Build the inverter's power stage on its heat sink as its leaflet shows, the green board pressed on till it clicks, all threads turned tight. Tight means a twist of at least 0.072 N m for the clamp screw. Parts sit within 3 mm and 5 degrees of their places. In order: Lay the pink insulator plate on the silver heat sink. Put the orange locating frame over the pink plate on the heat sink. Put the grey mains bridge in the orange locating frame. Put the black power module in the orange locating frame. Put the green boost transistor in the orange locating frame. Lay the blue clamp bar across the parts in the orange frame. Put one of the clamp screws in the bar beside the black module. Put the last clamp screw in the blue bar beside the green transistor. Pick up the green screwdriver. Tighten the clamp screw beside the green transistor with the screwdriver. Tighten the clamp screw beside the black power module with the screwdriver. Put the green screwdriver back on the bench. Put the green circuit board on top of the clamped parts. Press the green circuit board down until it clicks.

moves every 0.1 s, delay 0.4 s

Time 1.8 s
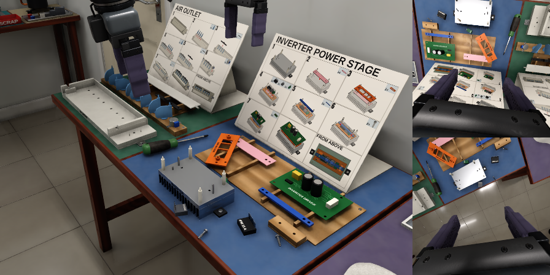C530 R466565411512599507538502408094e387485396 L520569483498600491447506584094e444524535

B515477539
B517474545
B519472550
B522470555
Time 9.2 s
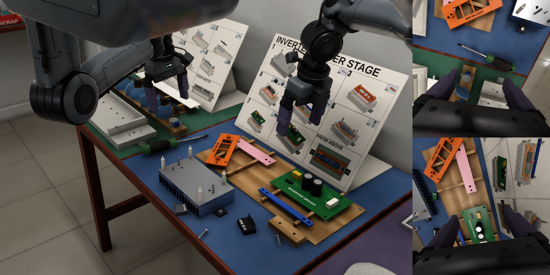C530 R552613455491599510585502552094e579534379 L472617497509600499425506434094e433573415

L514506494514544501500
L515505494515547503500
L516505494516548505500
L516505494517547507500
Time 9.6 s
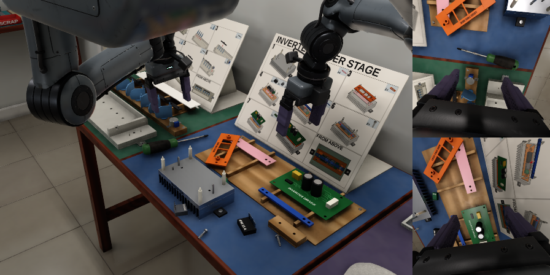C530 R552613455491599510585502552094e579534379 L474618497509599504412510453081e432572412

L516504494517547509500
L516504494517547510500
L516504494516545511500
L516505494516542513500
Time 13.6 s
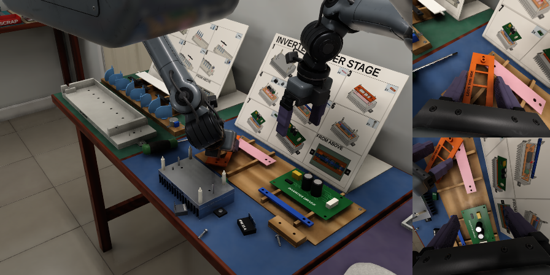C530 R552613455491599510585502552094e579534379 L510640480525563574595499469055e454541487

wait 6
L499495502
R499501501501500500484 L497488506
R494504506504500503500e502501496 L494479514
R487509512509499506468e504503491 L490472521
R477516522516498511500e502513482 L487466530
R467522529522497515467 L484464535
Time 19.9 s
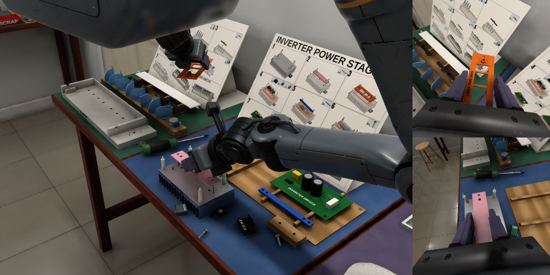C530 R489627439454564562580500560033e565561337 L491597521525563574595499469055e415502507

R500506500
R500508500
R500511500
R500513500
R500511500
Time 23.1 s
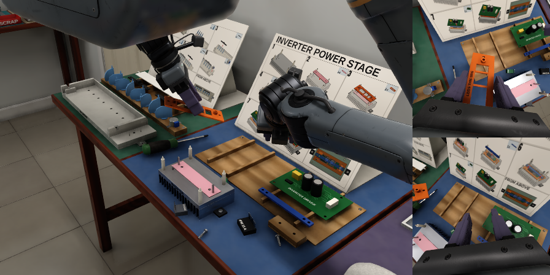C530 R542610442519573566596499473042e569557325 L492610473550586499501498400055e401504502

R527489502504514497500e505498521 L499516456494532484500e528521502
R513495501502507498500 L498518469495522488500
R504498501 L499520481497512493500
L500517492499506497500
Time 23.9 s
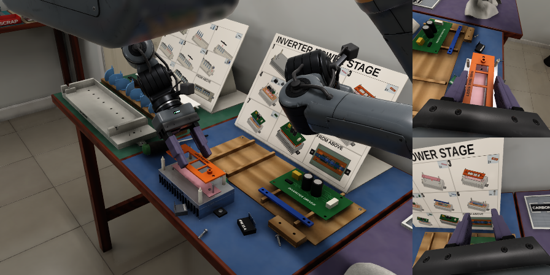C530 R572597443553565555572500430042e574554335 L492625436545564438420500440055e417520502

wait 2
L500501500
L500502500500499500500
L500505500
L500508500
L500511500
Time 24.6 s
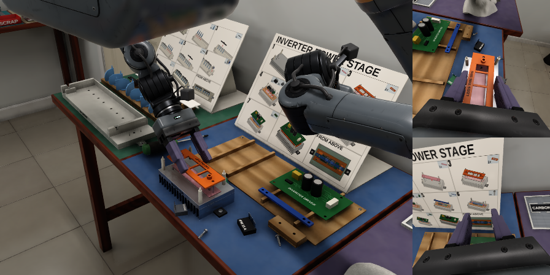C530 R572597443553565555572500430042e574554335 L492627436545565438419500441055e419522501

L500512500
L500511500
L500508500
L500504500
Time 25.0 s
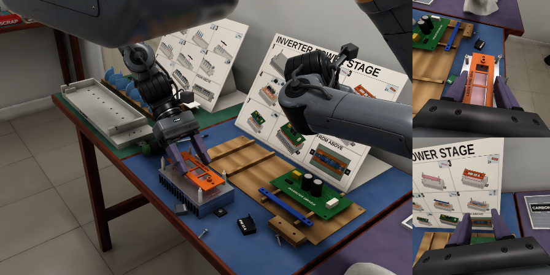C530 R572597443553565555572500430042e574554335 L492629436545565439420500440055e420523501

hold
L500501501
hold
L500501501500500500510
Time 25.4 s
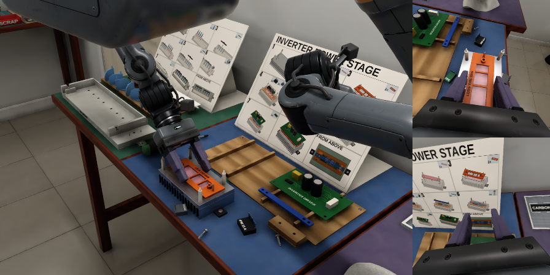C530 R572597443553565555572500430042e574554335 L492634436545564438420500441055e422526500

L500501501500500500509
hold
hold
hold
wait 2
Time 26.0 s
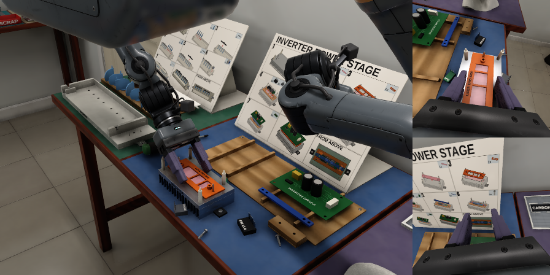C530 R572597443553565555572500430042e574554335 L491634436545564438419499441065e422526500

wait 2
L502495501
L501489501500498502492
L499485499497492508500
L498485497494486515484
L497491495491478523500
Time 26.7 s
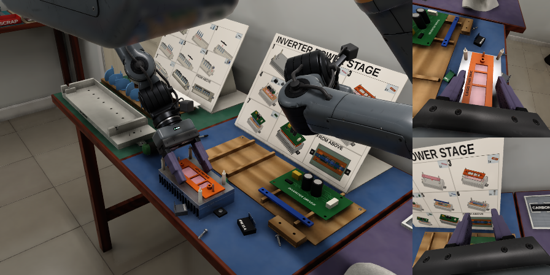C530 R572597443553565555572500430042e574554335 L491634436545564438419499441064e422526500

L496497494489471528478
L495500493488466531500
L495501493488464531500e500502499
L496502493488463531500
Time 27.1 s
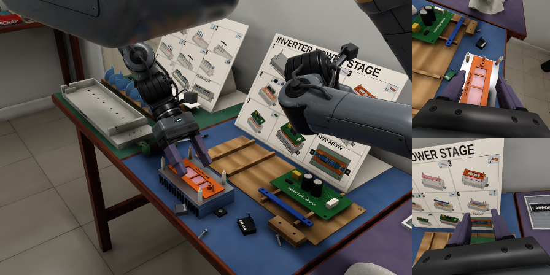C530 R572597443553565555572500430042e574554335 L491629436544567441428487432064e418523501

L496502492489462530500
L495502492491460528500
L494502493492459527500
L495502494492458526500
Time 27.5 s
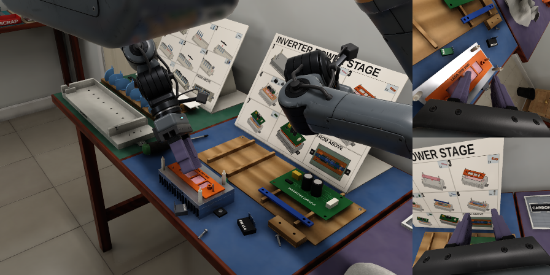C530 R572597443553565555572500430042e574554335 L489628433539577449482452414042e416523500

L496502494493457525500
L495501493495456523500e508511495
L495501493496455522500e510511496
L495501493496455521500
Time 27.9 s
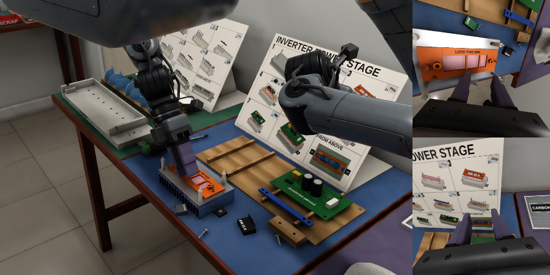C530 R572597443553565555572500430042e574554335 L487629429531585459553448433042e416527498

L495501493497454520500
L495502493498453518500
L495502493500453516500
L495501494501453515500e513518488
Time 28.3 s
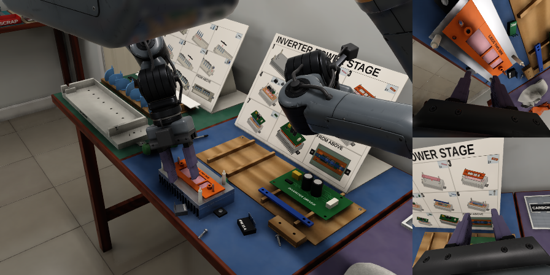C530 R572597443553565555572500430042e574554335 L485629427524592470595472489042e419532496

L495501494501454513500e515518486
L496501494503454511500e513521483
L495501494504455510500e510526477
L495502494504457509500e512524476
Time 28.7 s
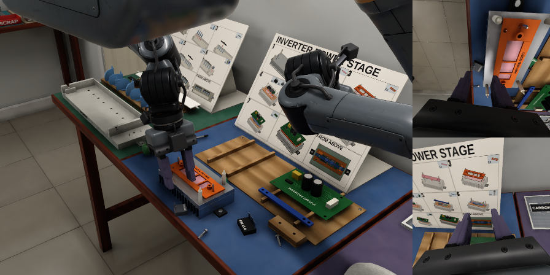C530 R572597443553565555572500430042e574554335 L483630424515597481583498555042e423539492

L496505494504460508500e524515485
L497510496504469505500e528504495
L498515498503480503500e520500500
L498515499501490502500e509499500
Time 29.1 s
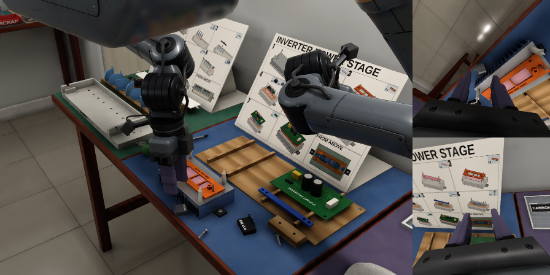C530 R572597443553565555572500430042e574554335 L481630421507600493528505596042e428549484

L499512500e502500500
L499507501
L500503501500500500500
hold
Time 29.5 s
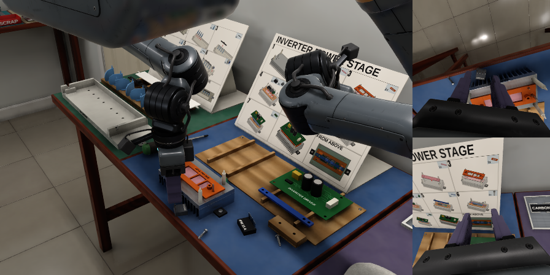C530 R572597443553565555572500430042e574554335 L479634419501600500482500598042e437552480

hold
L500504499
L500510499
L500514499
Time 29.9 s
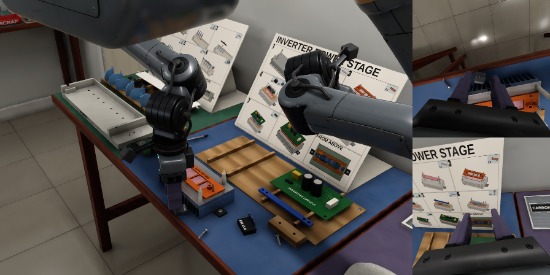C530 R572597443553565555572500430042e574554335 L479638419500600500479500598042e437552480

L500516500500499500500
L500513500
L500507500
hold
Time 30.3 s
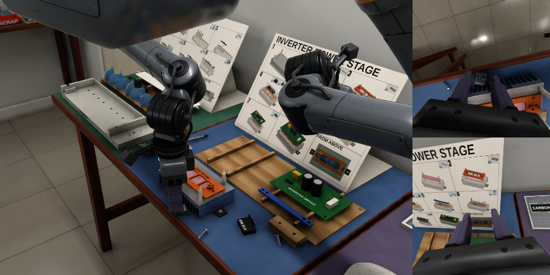C530 R572597443553565555572500430042e574554335 L479640419500600500479500598042e437553480

hold
L500500500
L500500500500500500479
hold
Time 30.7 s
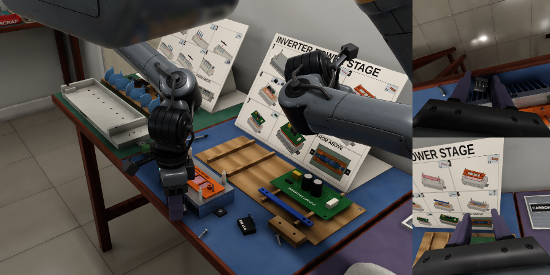C530 R572597443553565555572500430042e574554335 L479646419500600500478500598042e436553479

hold
hold
hold
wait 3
L500500500501500500495
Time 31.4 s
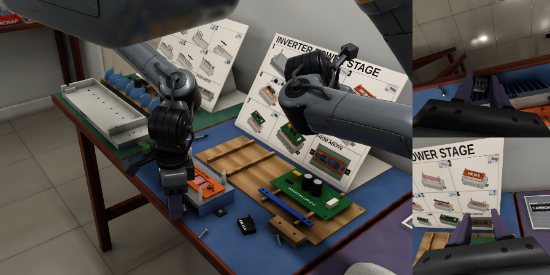C530 R572597443553565555572500430042e574554335 L479646419500600500478500598028e436553479

hold
hold
hold
L498497499
L497494498
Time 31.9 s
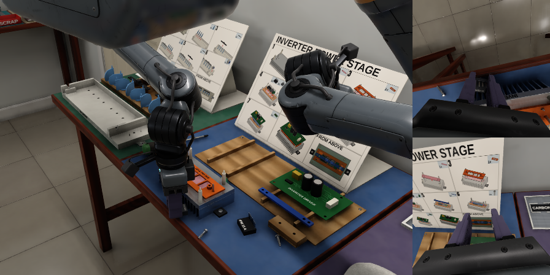C530 R572597443553565555572500430042e574554335 L479646419500600501478499598025e436554479

L498490498
L499484499
L500474500e505497503
L500466501500501500500e516492507
L503466503500508500500e529485513
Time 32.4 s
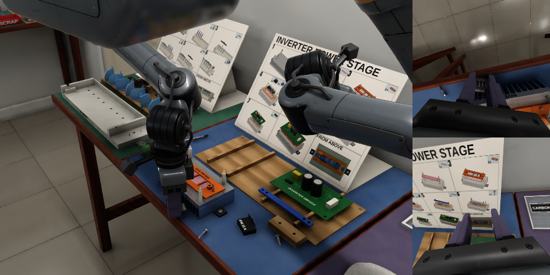C530 R572597443553565555572500430042e574554335 L478644419500600501478499598025e436554479

L504472504500517501500e537478517
L506483507500529501500e534475517
L509493510500540501500
L510499512500547501500
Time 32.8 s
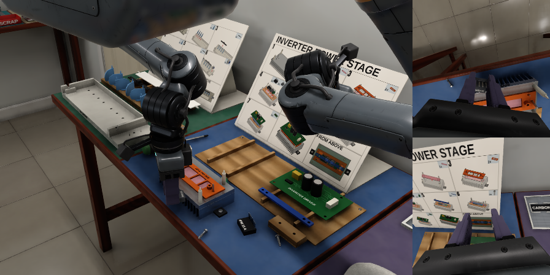C530 R572597443553565555572500430042e574554335 L478635418500600501478499598025e439552480

L510502512499551500500
L511503513499552499500
L511503513500552499500e508484510
L511503513500552500500e512483509
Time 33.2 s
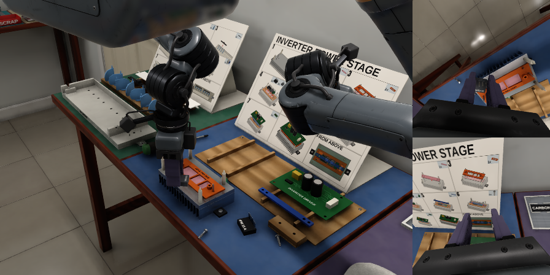C530 R572597443553565555572500430042e574554335 L481625421500600501521499598025e451543487

L512503512500552500500e511484508
L511503513500552499500e510483507
L511503513500552499500
L511502512500552499500
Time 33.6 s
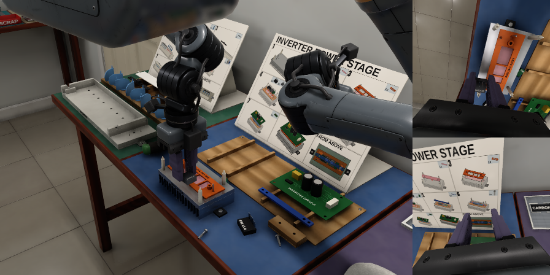C530 R572597443553565555572500430042e574554335 L486626427500600500584500555025e454536491

L511503511500550500500
L509506510500542500500
L507509508500533499500
L504509505500520499500
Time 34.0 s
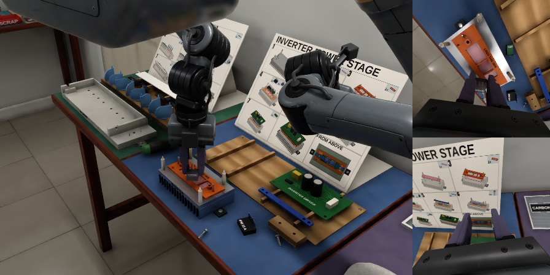C530 R572597443553565555572500430042e574554335 L491628433501600500598499479025e459529494

L502508502500509500500
hold
L500501500500501500500
hold
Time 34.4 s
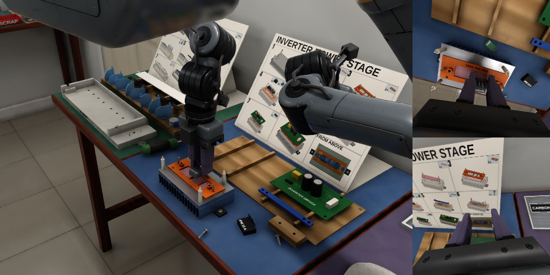C530 R572597443553565555572500430042e574554335 L495630437501600499566499425025e463524495

hold
L500500500499500501500
L500501500498500502500
L500501500498500504500
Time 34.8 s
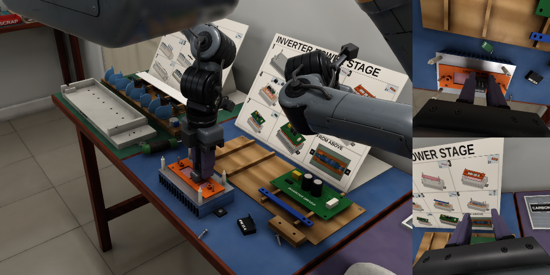C530 R572597443553565555572500430042e574554335 L495632437501600499559499419025e463525495

L499501500498500505500e507498498
L500504500498501503500
L500506500498501502500
L499506499
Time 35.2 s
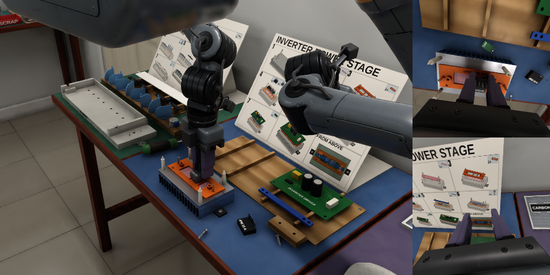C530 R572597443553565555572500430042e574554335 L495633437500600498559499419025e463525495

L500505500
hold
hold
L500500500
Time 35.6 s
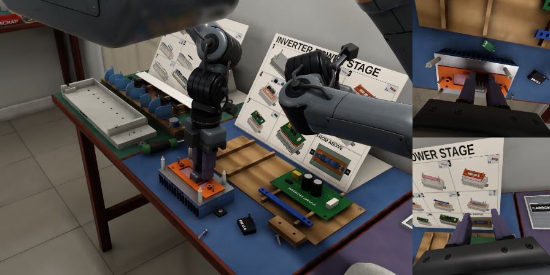C530 R572597443553565555572500430042e574554335 L495634438494600495558499419025e465525494

L500498500
L500497500
L500496500
hold
hold
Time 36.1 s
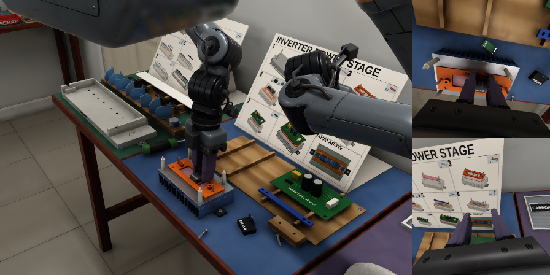C530 R572597443553565555572500430042e574554335 L495635437494600495558499419025e465525494

hold
L500501500
L500503500500499500500
L500504500
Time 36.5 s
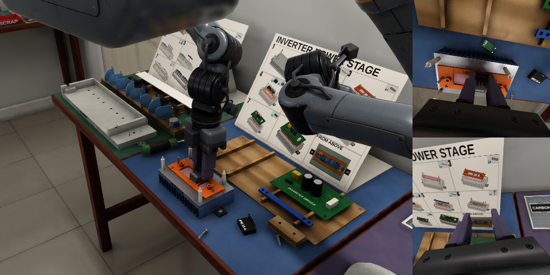C530 R572597443553565555572500430042e574554335 L495634437494600495558499419025e465525494

L500504500
hold
hold
L499501499500500500510
L499501499500500500509
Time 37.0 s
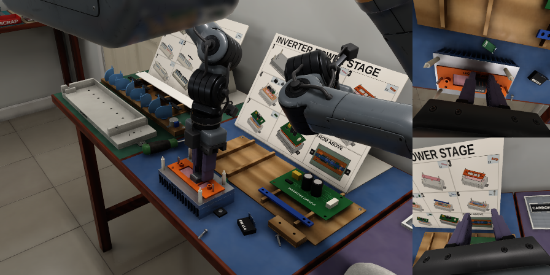C530 R572597443553565555572500430042e574554335 L495635437494600494559499419025e465525494

hold
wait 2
L500501500
hold
hold
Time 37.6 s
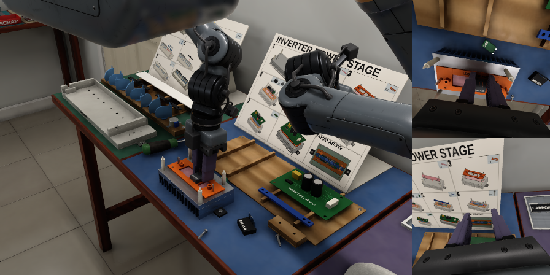C530 R572597443553565555572500430042e574554335 L495635438494600495559500419025e465525493

R493505495499496500500 L500494500
R483511489498491501500 L500485500
R471520481497484502500 L500473499
R461526475497477502503 L500464501500501500500
R454530470497473502500 L506463509500503497500e496474513
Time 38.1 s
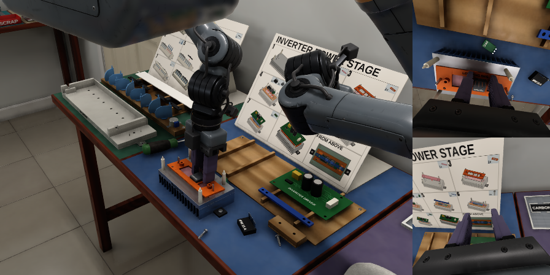C530 R572597443553565555572500430042e574554335 L495635437493600495559500419034e465526493

R451531468498472502500 L512467519500505492500e487472515
R450531468499471502500 L520474533501508487500
R450531468501471501500 L528481543502511482500
R450532467503471501500 L533485550503513479500
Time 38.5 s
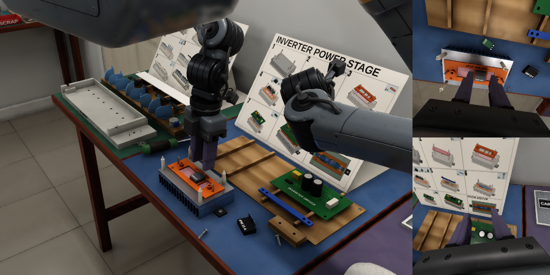C530 R563604437542567561583499444042e574552322 L495626437494600495559499419034e465520496

R451531467503472501500 L534486553505513478500e449485512
R459529472503477501500 L534485554506513477500e453487507
R468526478504482501500 L535485554507513477500e456492504
R480520487503488500500 L534485554508512477500e465498500
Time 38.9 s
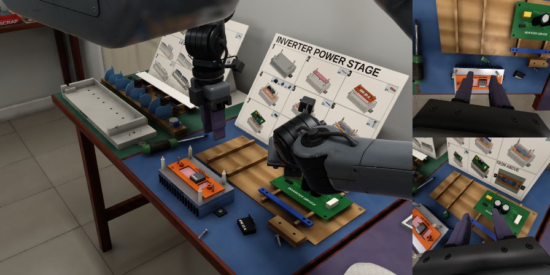C530 R539619422508569572599500489045e575547310 L504612451512599496548490413034e453508504

R491513494501494500500 L534485553509511477500e473500499
R498506498 L533485552510511478500e482504498
L530486548510510479500e490505498
L522489536508507484500
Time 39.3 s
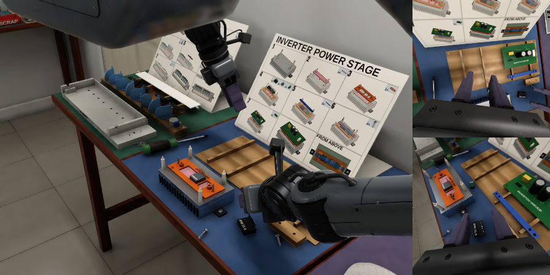C530 R522630410484566574598501521045e574547308 L517607471540592498528486405034e433503508

L514493524506504490500
L507497511503502495500
hold
hold
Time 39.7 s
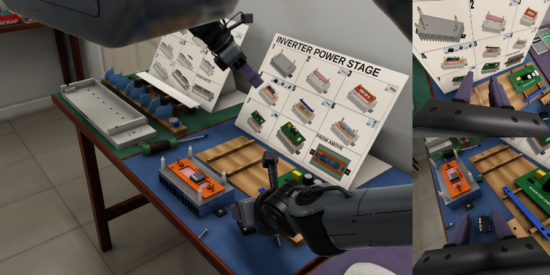C530 R518635408478564573596500529045e574547308 L534599496570571500505495400034e425504508

L500501500
hold
R500503500
R500508500
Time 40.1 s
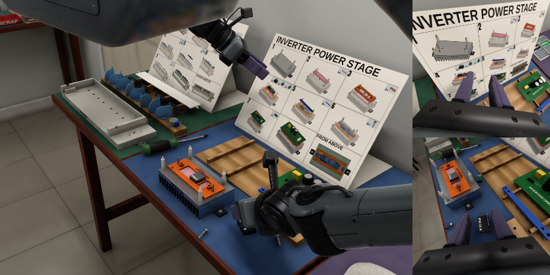C530 R518635408478564573596500529045e574547308 L537597502576565501501500400034e425505507

R500513500
R500516501501500499500
R500515500
R499511499500500500500
R500506500
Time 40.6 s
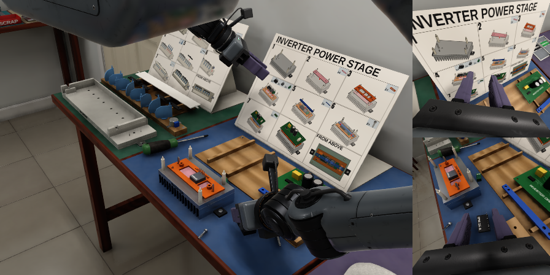C530 R518637408478564573596500529045e573548309 L537597502576565501501500400034e425505507

hold
hold
R500500499500500500478
hold
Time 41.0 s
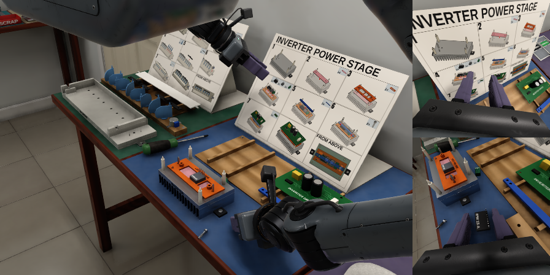C530 R518643408478564574596499529045e571551311 L537597502576565501501500400034e425505507

hold
hold
hold
hold
hold
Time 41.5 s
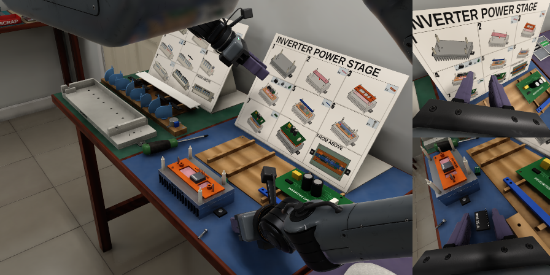C530 R518643408478564574596499529045e570551311 L537597502576565501501500400034e425505507

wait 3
R500494500
R500486501
R500477502
R497471504500499500500
